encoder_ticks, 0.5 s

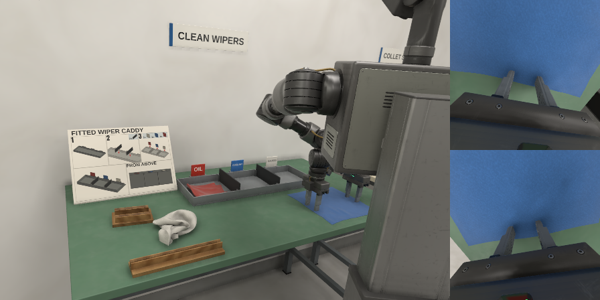R joints 79 4 -121 66 -57 3 34, 557 -101 14, 0 0 -100, 85 53 0, 44. L joints 75 12 -114 97 -64 -17 115, 430 103 14, 0 0 -100, -85 -53 0, 44. Torso joints 845. Base. Camera -783 403 583, 96 7 -28, 9 -99 6
2951,2097,673,2799,1403,2077,2430,44,2904,2187,746,3146,1318,1850,3361,44,845,0,0,2048

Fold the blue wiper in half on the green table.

2948,2096,671,2794,1406,2075,2427,34,2902,2188,745,3143,1322,1849,3355,34,845,0,0,2048
